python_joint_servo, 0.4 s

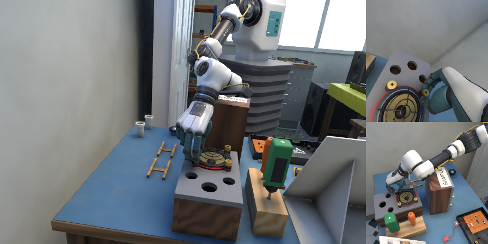R joints 17 49 64 19 -63 48, 428 -689 139, -1 0 -100, 50 -87 0, 15, tips 16 33 123, 24 64 126, 6 63 125, -10 42 57, -23 41 52. Torso joints 440. Base. Camera 878 -1057 456, -76 54 -36, 55 83 7
arm.servo_j([0.301, 0.850, 1.125, 0.331, -1.102, 0.834])
arm.gripper.move(0.015)
arm.move_thumb(0.016, 0.033, 0.123)
arm.move_index(0.024, 0.064, 0.126)
arm.move_middle(0.006, 0.063, 0.125)
arm.move_ring(-0.010, 0.042, 0.057)
arm.move_little(-0.023, 0.041, 0.052)
torso.move(0.440)
base.move(0.000, 0.000, 0.000)

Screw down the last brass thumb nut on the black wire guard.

arm.servo_j([0.233, 1.000, 1.096, 0.940, -0.887, 0.021])
arm.gripper.move(0.019)
arm.move_thumb(0.015, 0.030, 0.125)
arm.move_middle(0.006, 0.064, 0.125)
arm.move_ring(-0.010, 0.041, 0.065)
arm.move_little(-0.022, 0.039, 0.058)
